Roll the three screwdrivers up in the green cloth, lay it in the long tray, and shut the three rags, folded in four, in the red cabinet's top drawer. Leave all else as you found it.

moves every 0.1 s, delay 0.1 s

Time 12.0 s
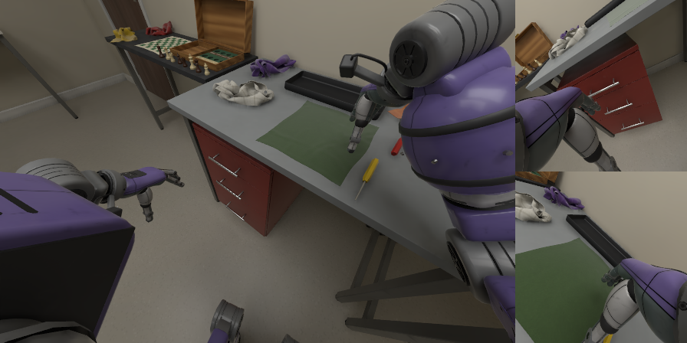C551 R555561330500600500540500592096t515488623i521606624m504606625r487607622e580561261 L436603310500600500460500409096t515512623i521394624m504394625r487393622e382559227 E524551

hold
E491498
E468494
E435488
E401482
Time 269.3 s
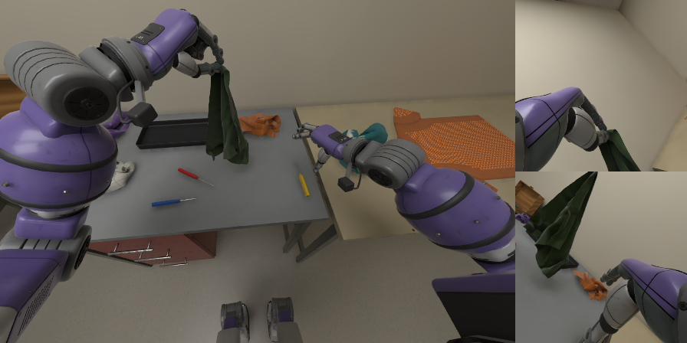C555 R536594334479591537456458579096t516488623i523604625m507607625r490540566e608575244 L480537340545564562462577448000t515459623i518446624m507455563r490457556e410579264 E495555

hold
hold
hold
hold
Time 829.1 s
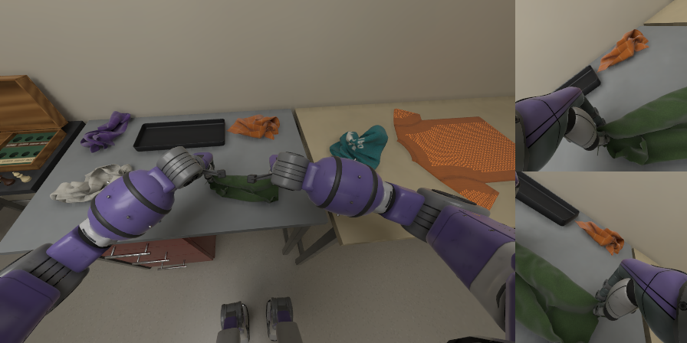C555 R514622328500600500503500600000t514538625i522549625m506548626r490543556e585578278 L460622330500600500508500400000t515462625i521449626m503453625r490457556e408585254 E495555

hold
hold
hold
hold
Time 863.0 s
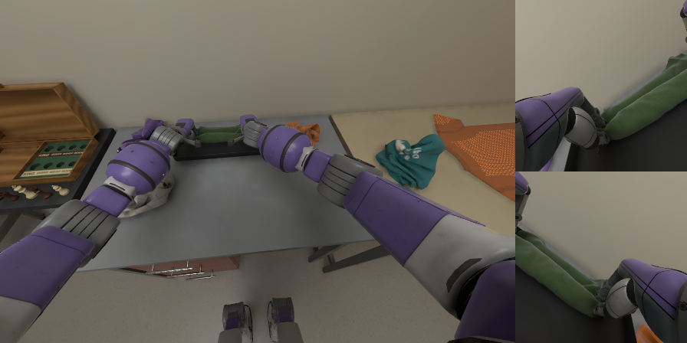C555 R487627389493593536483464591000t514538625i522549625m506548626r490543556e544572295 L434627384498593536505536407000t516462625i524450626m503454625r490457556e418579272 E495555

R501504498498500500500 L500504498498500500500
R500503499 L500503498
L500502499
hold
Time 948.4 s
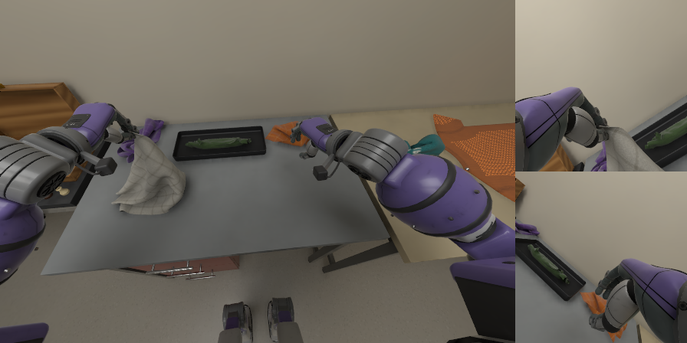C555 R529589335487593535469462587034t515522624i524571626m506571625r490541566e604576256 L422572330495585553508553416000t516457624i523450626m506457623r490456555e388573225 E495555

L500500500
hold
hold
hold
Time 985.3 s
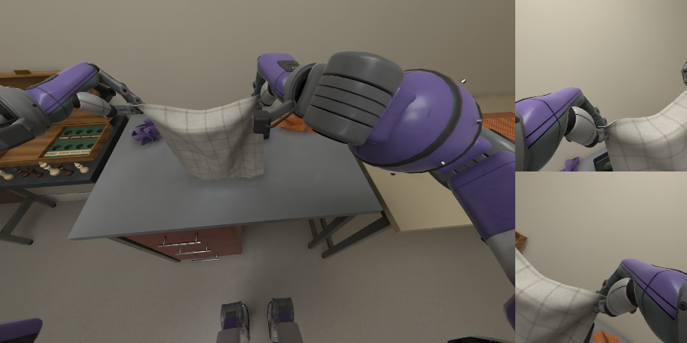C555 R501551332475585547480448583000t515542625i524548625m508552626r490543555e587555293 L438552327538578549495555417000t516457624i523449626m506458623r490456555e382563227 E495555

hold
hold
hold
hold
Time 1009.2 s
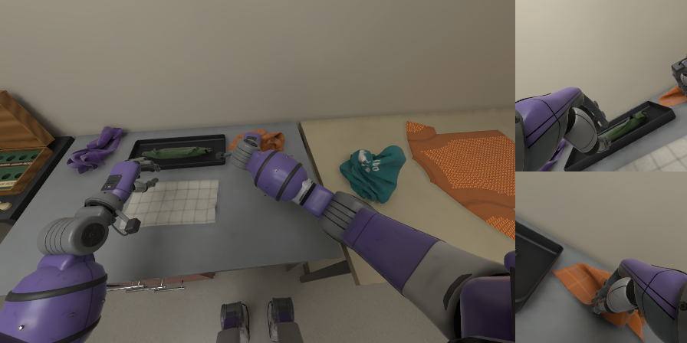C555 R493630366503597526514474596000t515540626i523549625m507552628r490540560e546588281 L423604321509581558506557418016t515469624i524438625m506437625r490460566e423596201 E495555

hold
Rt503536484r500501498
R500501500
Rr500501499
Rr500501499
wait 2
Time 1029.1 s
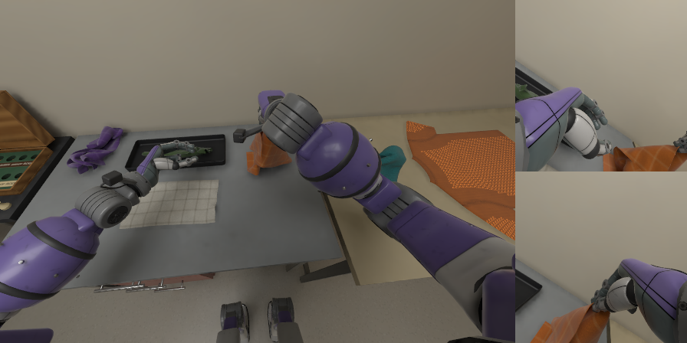C555 R505576345497591540492459591000t517542626i524549625m506549627r490543555e570582283 L453592330588526541542500409026t515474624i524433625m506433625r490460566e390575221 E495555

Le494492504
hold
Le495492504
hold
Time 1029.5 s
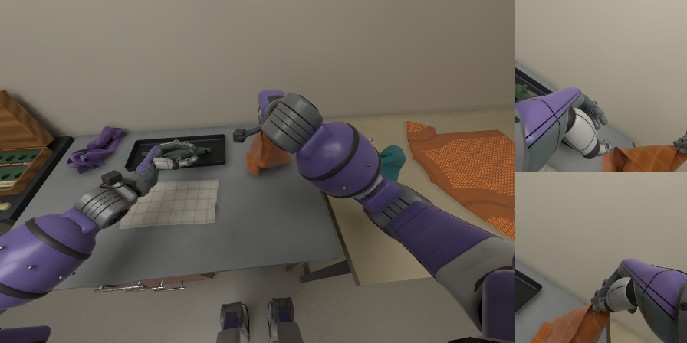C555 R505576345497591540492459591000t517542626i524549625m506549627r490543555e570582283 L453592330588526541542500409026t515474624i524433625m506433625r490460566e388572223 E495555

Le495492504
hold
Re509490507 Le496494503
Re519476515
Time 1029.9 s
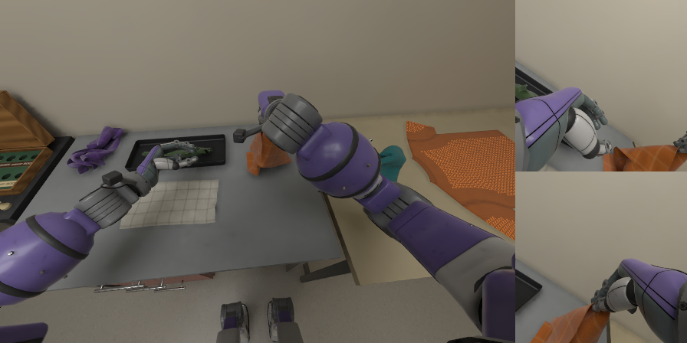C555 R505577345497591540492459591000t517542626i524549625m506549627r490543555e570582283 L453592331588526541542500409026t515474624i524433625m506433625r490460566e386570224 E495555

Re523467519
Re521463519
Re518463517
Re515462516
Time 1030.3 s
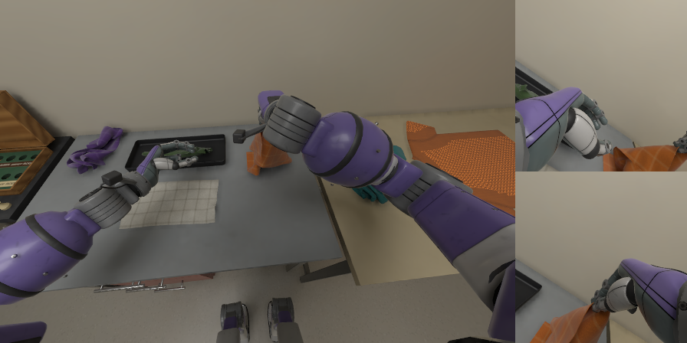C555 R505577345497591541492459591000t517542626i524549625m506549627r490543555e578569289 L453592330588526541542500409026t515474624i524433625m506433625r490460566e385569225 E495555

Re513461515
Re509462513
Re507461511
Re504460510
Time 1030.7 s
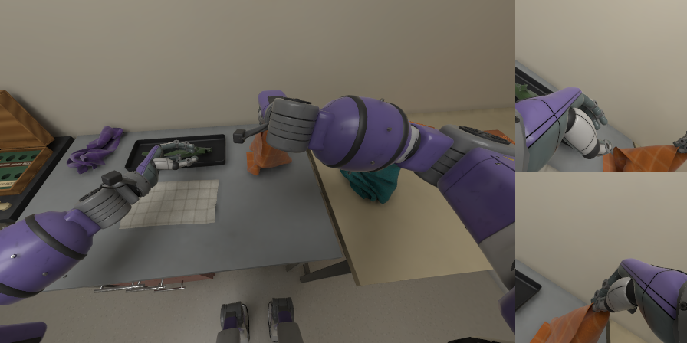C555 R505576345497591541492459591000t517542626i524549625m506549627r490543555e584553296 L453592330588526541542500409026t515474624i524433625m506433625r490460566e385569225 E495555

Re502461509
Re499461509
Re496459508
Re494459506
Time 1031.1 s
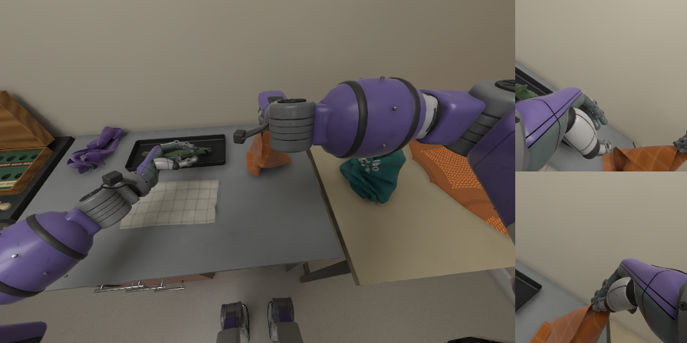C555 R505577345497591541492459591000t517542626i524549625m506549627r490543555e584537300 L453592330588526541542500409026t515474624i524433625m506433625r490460566e385569225 E495555

Re492460504
Re489459503
Re486459502
R498496500499502501500e487468501 L501499497501498500500
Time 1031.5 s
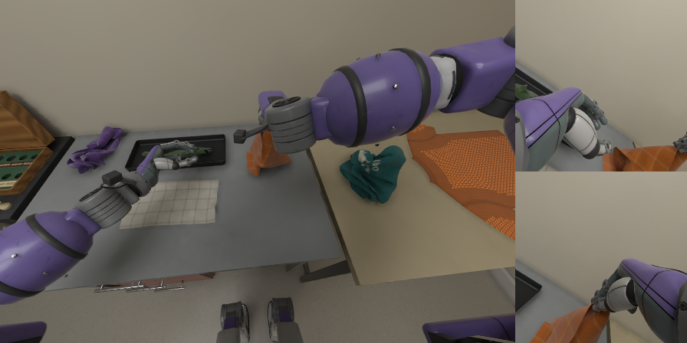C555 R505577345496591541492459591000t517542626i524549625m506549627r490543555e581520302 L453592331588526541542500409026t515474624i524433625m506433625r490460566e385569225 E495555

R495491501497505503500e488483502 L502498494501494499500
R491486502495509505500e489491503 L503496491502490498500
R489484503493511506500e489492503 L505495488503487497500
R487480504493512507500 L505491488503485497500
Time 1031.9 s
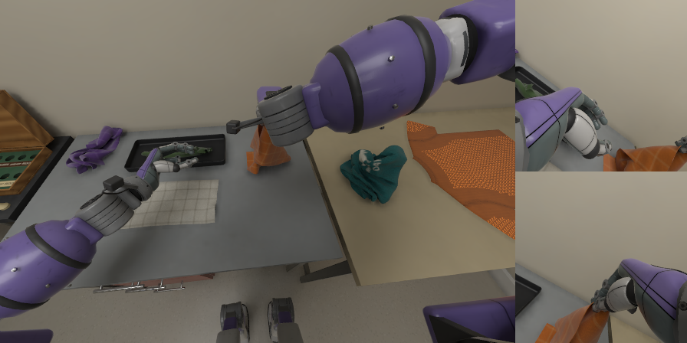C555 R503573345495593537500463593000t517542626i524549625m506549627r490543555e576511302 L453591328585524548549500413026t515474624i524433625m506433625r490460566e389573219 E495555

R488487503492512507500 L505496488502485497500
R486487503492512508500 L506494490503485497500
R486488502492513508500 L507494491503485497500
R485490501493513507500 L508494492503487497500
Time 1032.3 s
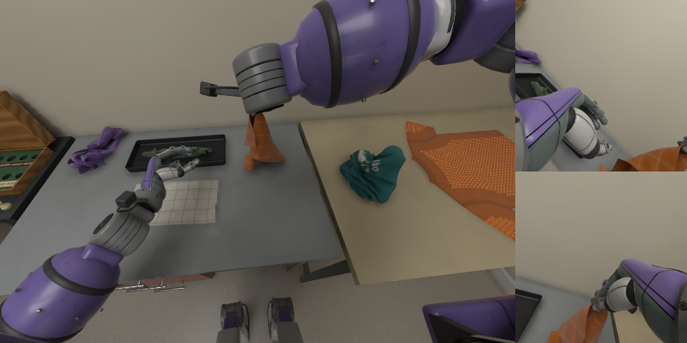C555 R497567347491596528520474594000t517543626i524550626m506549627r490543555e570509304 L455588324573519566567501426026t515474624i524433625m506433625r490460566e404587208 E495555

R485492502493512507500 L508494493503489498500e538520486
R485493502493512507500e484497503 L508494494502490498500
R485493501493512507500 L510494494502490498500
R484493501493512507500e482496502 L511494495502490498500
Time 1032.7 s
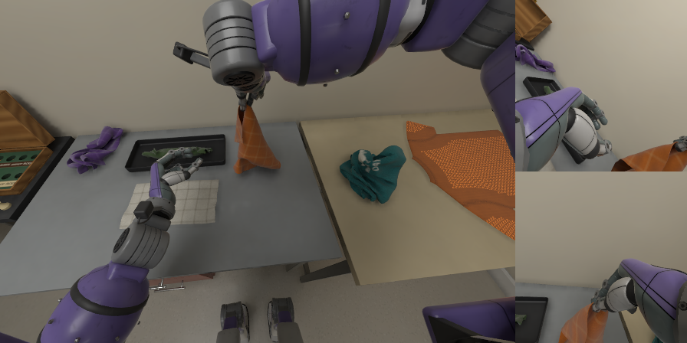C555 R491564347485597519540488591000t517543626i524550626m506549627r490543555e562508306 L457585322561514578579501439026t515474624i524433625m506433625r490460566e420595201 E495555

R485497501492512507500e482498502 L511494496502491498500
R486497501494510506500e484497501 L509494497502492498500
R488498500496508505500e488500501 L508496498501494498500e524504498
R494500500497505503500 L505498499501496499500e510502500
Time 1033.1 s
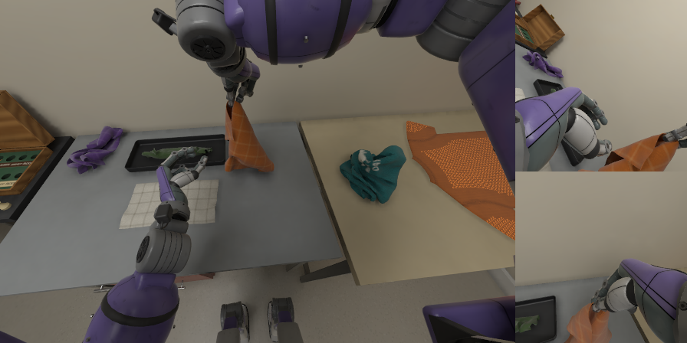C555 R484561347478597512555502583000t517543626i524550626m506548627r490543555e555507307 L461582320550510586587501450026t515474624i524433625m506433625r490460566e438600198 E495555

R498500500 Le503501501
hold
hold
hold
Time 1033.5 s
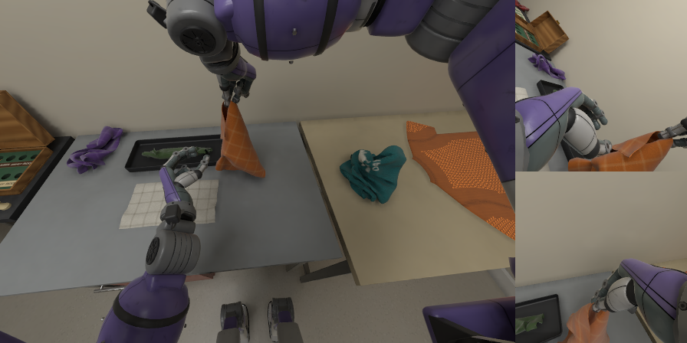C555 R482561347476596511559506581000t517543626i524550626m506548627r490543555e553507307 L462582320547509588588500453026t515474624i524433625m506433625r490460566e441600198 E495555

R500500500
hold
hold
hold
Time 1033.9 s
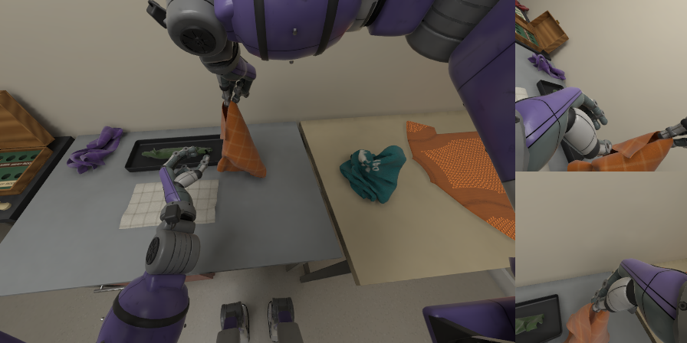C555 R482561347476596511559506581000t517543626i524550626m506548627r490543555e553507307 L462582320547509588588500453026t515474624i524433625m506433625r490460566e441600198 E495555

hold
hold
hold
hold
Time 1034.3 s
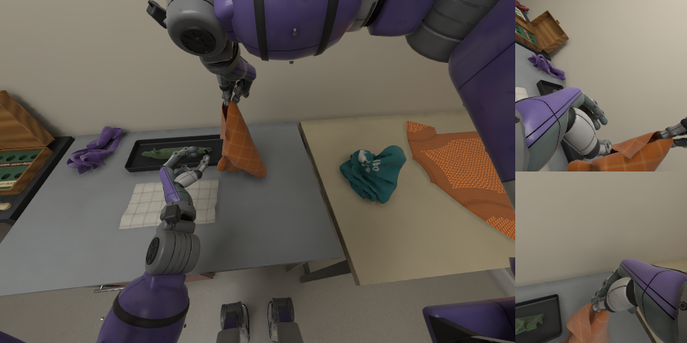C555 R482561347476596511559506581000t517543626i524550626m506548627r490543555e553507307 L462582320547509588588500453026t515474624i524433625m506433625r490460566e441600198 E495555

hold
hold
hold
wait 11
Le480498507
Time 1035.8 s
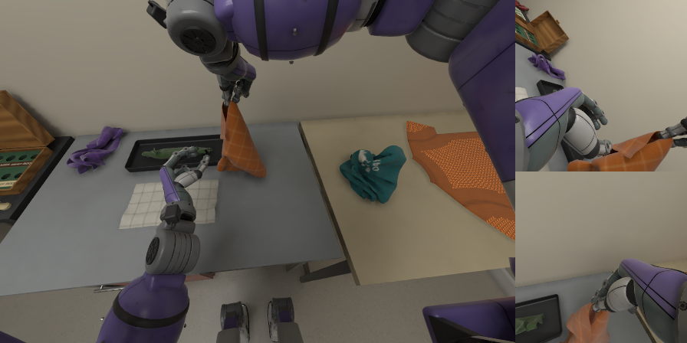C555 R482561347476596511559506581000t517543626i524550626m506548627r490543555e553507307 L462582320547509588588500453026t515474624i524433625m506433625r490460566e441600198 E495555

L501501500e462496514
Le456494520
Le456492523
Le457489526
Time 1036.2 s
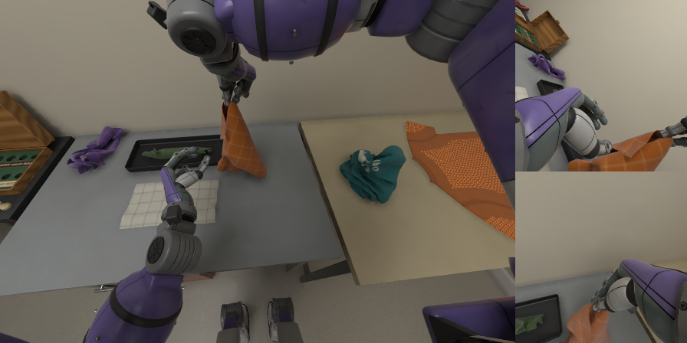C555 R482561347476596511559506581000t517543626i524550626m506548627r490543555e553507307 L463582320547509588588500453026t515474624i524433625m506433625r490460566e429599203 E495555

Le459487528
Le462485530
Le466484531
L503499501499499500500t501498500i500501500m500501500e481490526
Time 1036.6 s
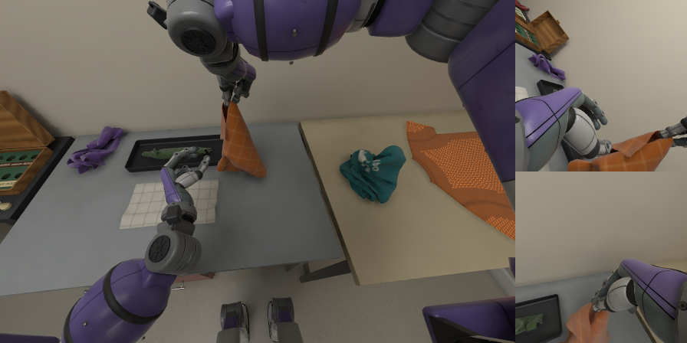C555 R482561347476596511559506581000t517543626i524550626m506548627r490543555e553507307 L463582320547508588588500453026t515474624i524433625m506433625r490460566e412594215 E495555

L510500503500497500500t501493499i500503500m500503499r500500499e504504517
L517500505500495500500t500498500i500501500m500501500r500499500
L522500507500494500500t500494499i500503499m500503499r500500499
L522499508501493500500t500502500i500500501m501500500r500500501
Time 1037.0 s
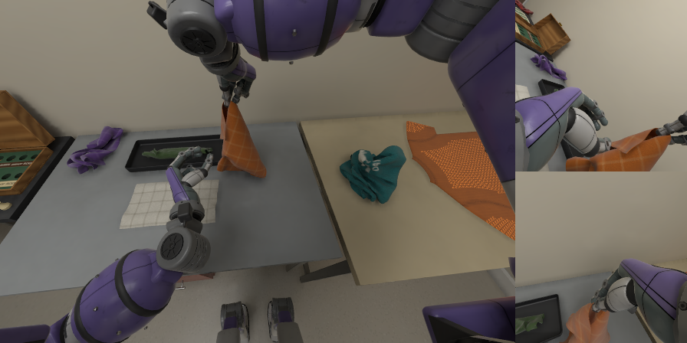C555 R482561347476596511559505581000t517543626i524550626m506548627r490543555e553507307 L466582321543508590590500457019t515469624i524435625m506434625r490460566e412594223 E495555

L520500509501492500500i500499500
L517500509501491499500t500504501m500499501
L513500509501492499500
L509499510501492500500e524506513
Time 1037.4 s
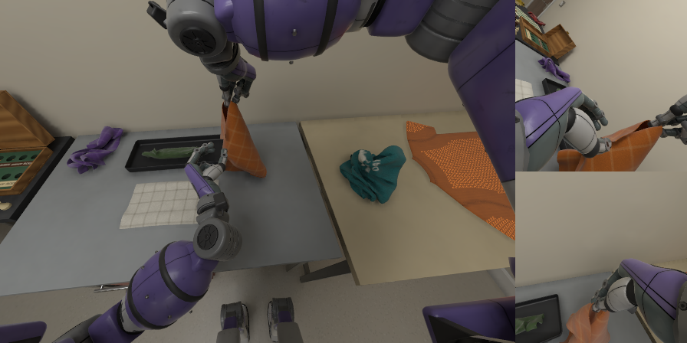C555 R482561347476596511559505581000t517543626i524550626m506548627r490543555e553507307 L474582325532507595595500468021t515471624i524435625m507435625r490460566e428601227 E495555

L507500511501493500500
L505500511500494500500
L503500510500494500500e513501514
L502500509501495499500e508499515
